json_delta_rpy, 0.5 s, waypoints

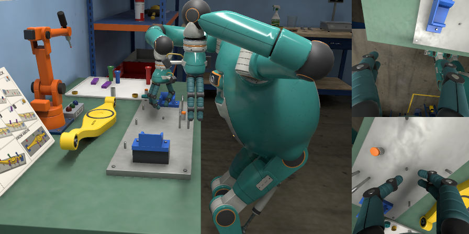R 377 0 886, 2 2 -100, 80 60 3, 31, tips 0 -25 145, 12 24 146, -12 23 146. L 300 466 1034, -1 -1 -100, 0 -100 1, 126, tips 0 75 145, 12 -74 147, -12 -74 147. Base. Camera 396 1365 1330, -5 -94 -34, -100 5 3

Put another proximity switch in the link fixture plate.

{"right": {"position": {"x": 0.1, "y": -0.1, "z": 0.0}, "thumb": {"thumb_x": 0.0, "thumb_y": 0.5, "thumb_z": -0.1}, "index": {"index_x": 0.0, "index_y": 0.7, "index_z": -0.4}, "middle": {"middle_x": 0.0, "middle_y": 0.1, "middle_z": -0.1}}, "left": {"position": {"x": 0.2, "y": -0.4, "z": 0.1}}, "base": {"forward": 5.5, "left": 53.1, "turn_left": -5.7}}
